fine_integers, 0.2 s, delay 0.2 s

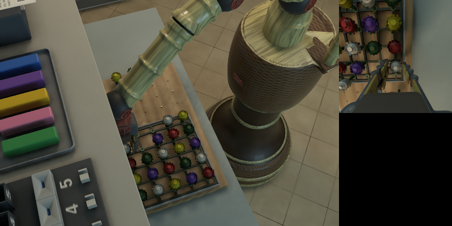R 756 89 87, 0 0 -100, 98 -18 0, 42. Camera 941 637 1272, -28 -43 -86, -86 51 2
75646,8895,8681,24132,20088,-62,4209

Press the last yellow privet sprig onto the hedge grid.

75543,8572,11566,24129,20087,-68,4208
